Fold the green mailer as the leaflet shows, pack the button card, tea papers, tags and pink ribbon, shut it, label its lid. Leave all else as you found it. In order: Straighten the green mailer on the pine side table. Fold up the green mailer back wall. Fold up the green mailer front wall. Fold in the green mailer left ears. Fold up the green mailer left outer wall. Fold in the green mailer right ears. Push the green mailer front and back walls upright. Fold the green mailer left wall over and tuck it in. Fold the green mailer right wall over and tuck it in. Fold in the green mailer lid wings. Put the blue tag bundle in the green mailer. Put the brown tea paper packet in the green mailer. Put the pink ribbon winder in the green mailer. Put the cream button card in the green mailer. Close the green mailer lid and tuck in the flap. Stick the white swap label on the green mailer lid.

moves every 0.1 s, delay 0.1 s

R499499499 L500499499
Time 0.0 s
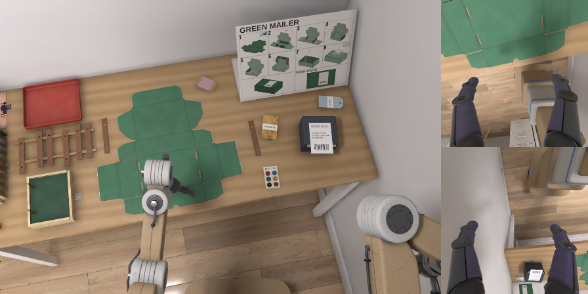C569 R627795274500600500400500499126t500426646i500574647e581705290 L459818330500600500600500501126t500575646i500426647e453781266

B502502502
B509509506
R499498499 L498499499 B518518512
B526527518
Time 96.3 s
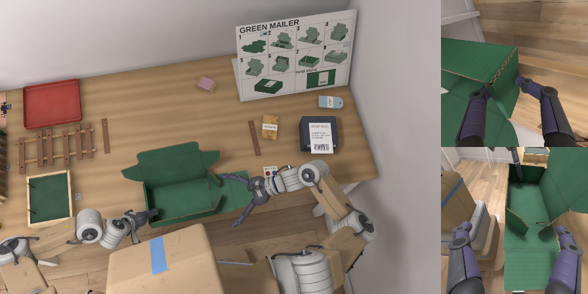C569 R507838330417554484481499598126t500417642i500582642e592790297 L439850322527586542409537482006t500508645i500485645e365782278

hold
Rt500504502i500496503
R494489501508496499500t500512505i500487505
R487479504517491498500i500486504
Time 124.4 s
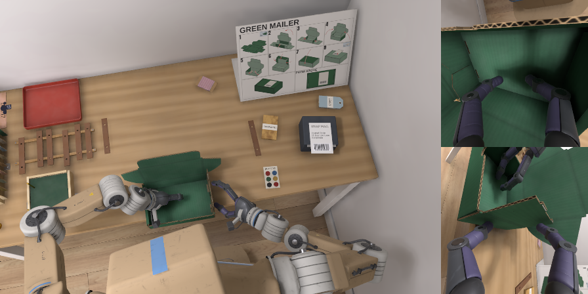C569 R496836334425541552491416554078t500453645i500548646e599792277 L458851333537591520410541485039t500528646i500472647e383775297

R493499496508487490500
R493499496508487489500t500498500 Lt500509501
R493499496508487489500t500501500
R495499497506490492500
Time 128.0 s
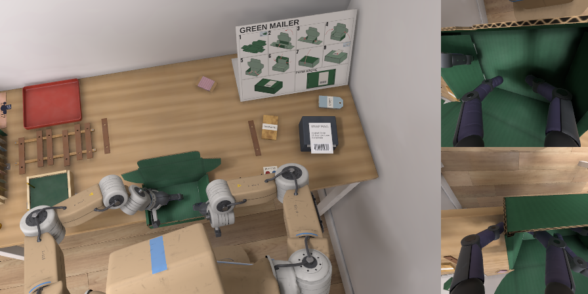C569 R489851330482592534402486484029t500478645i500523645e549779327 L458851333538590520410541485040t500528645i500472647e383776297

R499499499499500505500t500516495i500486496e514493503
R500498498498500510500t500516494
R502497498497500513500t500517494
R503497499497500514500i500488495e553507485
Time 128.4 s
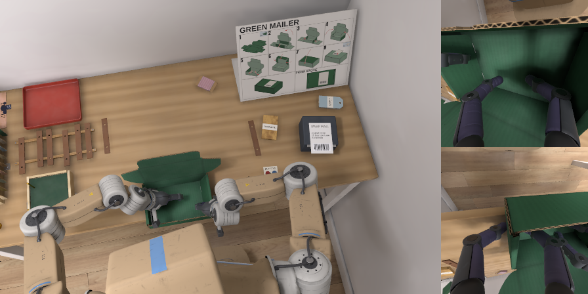C569 R490851330475591533404479485020t500481645i500518645e555777328 L458851333538590520410541485040t500528646i500472647e383776297

R503497499498500514500i500485494
R504497499498500514500t500515494i500483493
R504497499498499514500t500518493i500478491
R505497500498500514500t500518493i500476490
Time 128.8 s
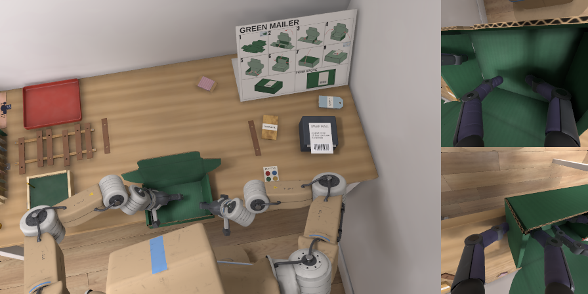C569 R491851330459586529409461486019t500484644i500519646e574779321 L458851333538591520410541485040t500528646i500472647e383775297

R505497500498500515500t500518493i500473488
R504497500498500514500t500518492i500470485 Lt500509502
R502497500500500505500i500468484
R499497499501500494500 Lt500509502
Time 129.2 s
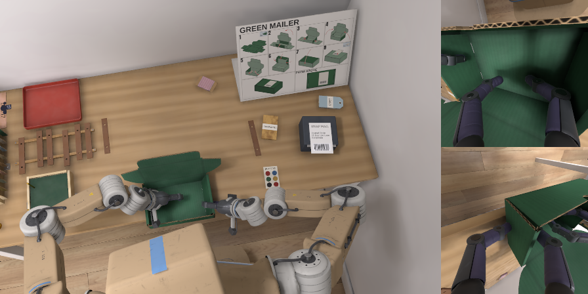C569 R492851331444578527417446486016t500488644i500521647e587780313 L458851333538590520410541485039t500527646i500472647e383775297

R497497498502500486500
R497498498503501484500
R498498499503501489500i500473486
R499498500501500495500
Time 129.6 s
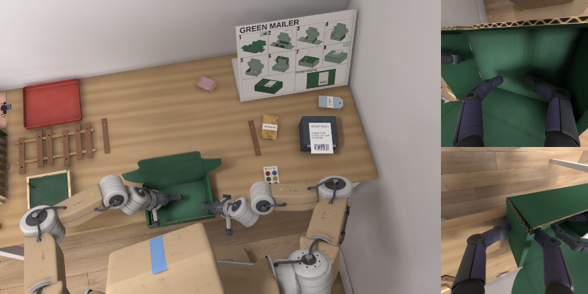C569 R492851331459586530409462485013t500487644i500517645e578780319 L458851333538590520410541485039t500527646i500472647e383775297

Rt500516492i500477489
Rt500510496i500486494
Rt500506498i500492497
hold
Ri500491497
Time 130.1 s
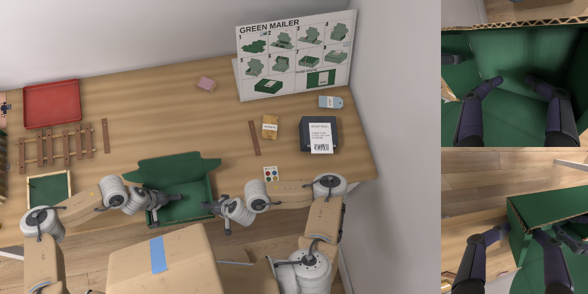C569 R492850331461587530408464485015t500486645i500517645e574779321 L458851333538590520410541485039t500527646i500472647e383775297

R501498500t500509497i500489497
Lt500510502
R500499500
Ri500487496
Rt500509497i500486495
R499499499500500499500t500510496i500485494
R499500499501500495500t500507497i500489496
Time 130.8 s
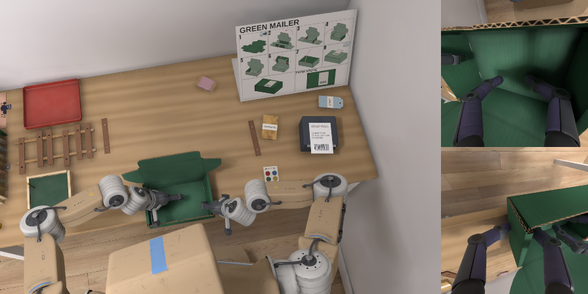C569 R492850331461587530408464485014t500487645i500518646e575779321 L458851333538590520410541485039t500527646i500472647e383775297

R499500499501500492500
R499501499502500491500
R498501499502500491500t500508497i500488496
R498502499502500490500e464494512
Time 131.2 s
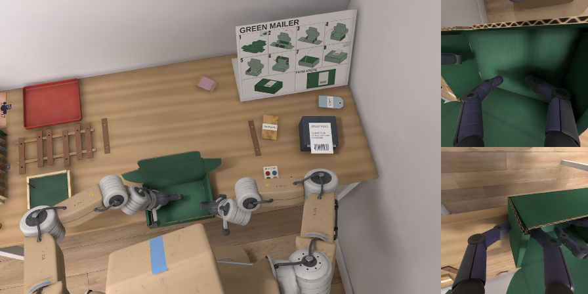C569 R492850331467589531406471485014t500487645i500518645e567779324 L458851333538590520410541485039t500527646i500472647e383775297

R498502499501500490500
R498502499501500490500i500489497e463492509
R498502499501501491500
hold
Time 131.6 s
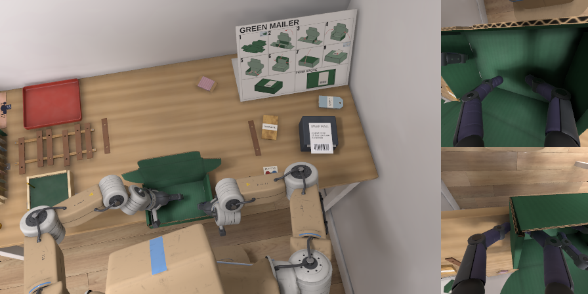C569 R491851331480592533403485484014t500487645i500517645e553776328 L458851333538590520410541485039t500527646i500472647e383776297

hold
Rt500508497i500491498
hold
R500501499500500500500t500512495i500485495 Lt500511502
R500500499500500502500t500519490i500476489e506496502
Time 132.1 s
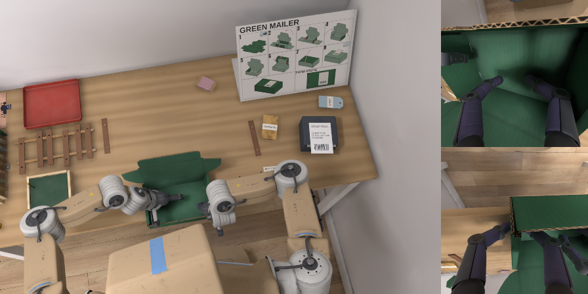C569 R491851331484593534402489485014t500487645i500517645e548775329 L458851333538590520410541485039t500527646i500472647e383776297

R500500499499500505500t500520490i500474488e516495502
R501500499498499509500t500520490i500474488
R502499499498499512500t500520490
R502498499498500513500i500477489
